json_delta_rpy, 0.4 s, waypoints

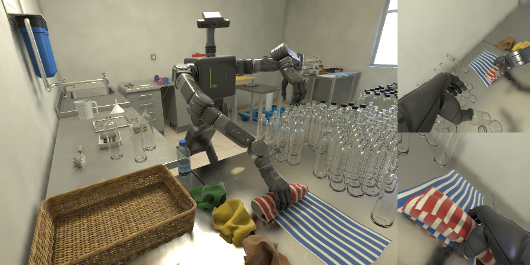R 668 -194 20, 7 0 -100, 99 -7 7, 45, tips 18 15 124, 21 76 125, 4 74 125, -13 75 122, -28 78 109. L 505 53 363, 0 0 -100, -97 22 0, 46, tips 15 -16 125, 21 -77 125, 4 -78 126, -13 -78 122, -28 -80 109. Base. Camera 1052 -820 604, -77 52 -38, 57 82 -4

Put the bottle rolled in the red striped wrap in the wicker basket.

{"right": {"position": {"x": -3.3, "y": 1.6, "z": 20.3}, "rotation": {"roll": -0.1, "pitch": -0.1, "yaw": -0.1}, "grip": 0.32, "thumb": {"thumb_x": 0.5, "thumb_y": 32.1, "thumb_z": -7.8}, "index": {"index_x": -0.2, "index_y": -19.8, "index_z": -4.1}, "middle": {"middle_x": 0.7, "middle_y": -8.0, "middle_z": -2.3}, "ring": {"ring_x": 0.3, "ring_y": -4.9, "ring_z": -0.9}, "little": {"little_x": 0.9, "little_y": -2.2, "little_z": 0.1}}, "left": {"position": {"x": -0.4, "y": 0.2, "z": 0.2}, "thumb": {"thumb_x": -0.2, "thumb_y": -0.2, "thumb_z": 0.0}, "index": {"index_x": 0.0, "index_y": 0.2, "index_z": 0.0}, "middle": {"middle_x": 0.0, "middle_y": 0.1, "middle_z": 0.0}, "ring": {"ring_x": 0.0, "ring_y": -0.2, "ring_z": 0.0}, "little": {"little_x": 0.1, "little_y": -0.2, "little_z": 0.0}}}
